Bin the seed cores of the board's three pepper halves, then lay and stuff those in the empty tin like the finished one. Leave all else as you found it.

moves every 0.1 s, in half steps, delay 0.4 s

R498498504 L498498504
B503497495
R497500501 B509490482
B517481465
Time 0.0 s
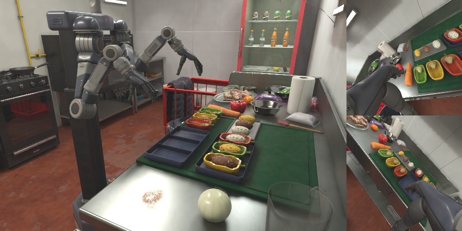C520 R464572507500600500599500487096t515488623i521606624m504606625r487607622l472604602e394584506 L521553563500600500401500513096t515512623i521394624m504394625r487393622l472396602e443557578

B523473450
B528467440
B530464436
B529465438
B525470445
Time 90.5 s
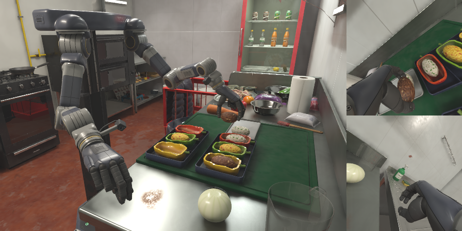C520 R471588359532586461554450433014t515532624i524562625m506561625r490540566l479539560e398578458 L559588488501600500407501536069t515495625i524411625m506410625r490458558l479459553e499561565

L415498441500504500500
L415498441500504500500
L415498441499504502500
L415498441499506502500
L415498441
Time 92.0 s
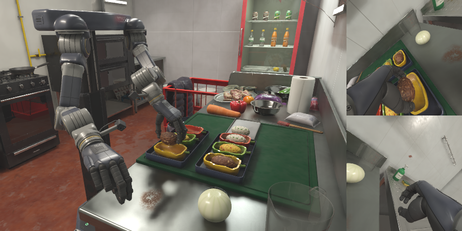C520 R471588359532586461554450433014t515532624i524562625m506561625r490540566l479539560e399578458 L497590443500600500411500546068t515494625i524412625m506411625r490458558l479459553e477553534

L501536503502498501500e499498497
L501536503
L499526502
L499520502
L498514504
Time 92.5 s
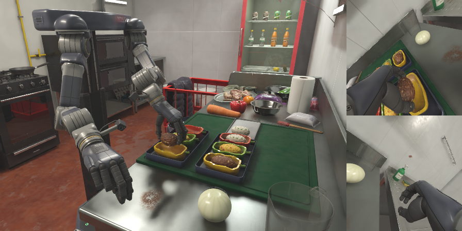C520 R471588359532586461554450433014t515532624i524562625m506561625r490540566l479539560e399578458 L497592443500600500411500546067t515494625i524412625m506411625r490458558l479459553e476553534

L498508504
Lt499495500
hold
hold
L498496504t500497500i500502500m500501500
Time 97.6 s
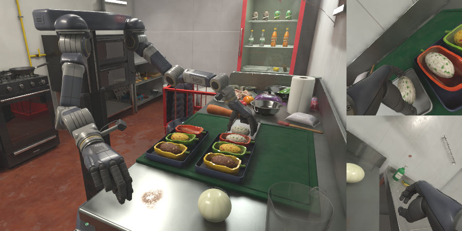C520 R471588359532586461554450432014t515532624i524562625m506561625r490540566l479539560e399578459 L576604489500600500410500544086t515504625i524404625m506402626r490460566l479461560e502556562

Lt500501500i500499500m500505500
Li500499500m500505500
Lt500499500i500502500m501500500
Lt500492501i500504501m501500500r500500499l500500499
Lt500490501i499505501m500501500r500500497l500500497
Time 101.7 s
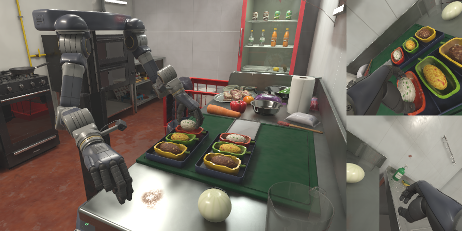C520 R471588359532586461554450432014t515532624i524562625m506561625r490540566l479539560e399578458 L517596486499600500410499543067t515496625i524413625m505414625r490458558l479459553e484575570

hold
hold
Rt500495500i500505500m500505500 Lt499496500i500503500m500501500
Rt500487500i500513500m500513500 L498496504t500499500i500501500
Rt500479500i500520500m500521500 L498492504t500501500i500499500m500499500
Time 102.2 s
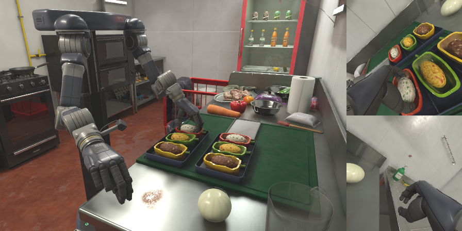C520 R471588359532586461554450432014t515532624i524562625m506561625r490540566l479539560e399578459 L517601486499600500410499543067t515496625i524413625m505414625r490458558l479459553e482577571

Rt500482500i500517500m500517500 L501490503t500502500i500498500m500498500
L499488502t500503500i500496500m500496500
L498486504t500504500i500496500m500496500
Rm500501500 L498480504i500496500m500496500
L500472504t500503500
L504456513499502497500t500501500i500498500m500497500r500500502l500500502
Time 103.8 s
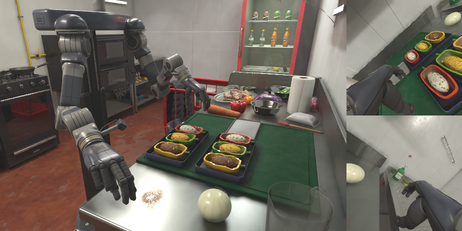C520 R471588360532586461554450432060t515509624i524584625m506584625r490540566l479539560e399578459 L528582509510599492418513556079t515500625i524406625m506406625r490460565l478459557e480580585

L503498508499502497500
L499498502l501500501
Ll500501501
hold
hold
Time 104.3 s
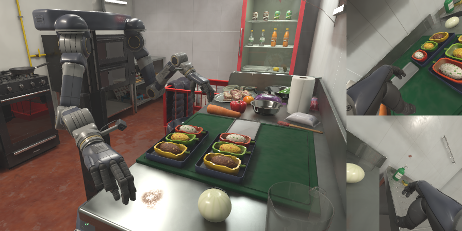C520 R471588359532586461554450432060t515509624i524584625m506584625r490540566l479539560e399578458 L535578522516598486424521562079t515500625i524406625m506406625r490460566l478460559e472584593

hold
hold
hold
hold
hold
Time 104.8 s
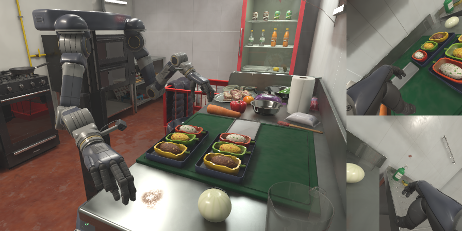C520 R471588359532586461554450432060t515509624i524584625m506584625r490540566l479539560e399578458 L535577522516598487425521562079t515500625i524406625m506406625r490460566l478461560e472584593

hold
hold
hold
hold
hold
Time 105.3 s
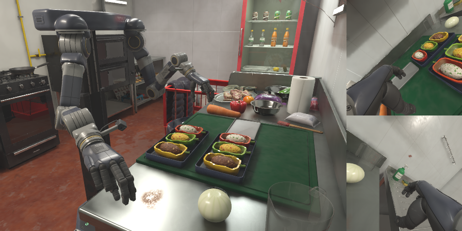C520 R471588359532586461554450432060t515509624i524584625m506584625r490540566l479539560e399578458 L535577522516598487425521562079t515500625i524406625m506406625r490460566l478461560e472584593

done
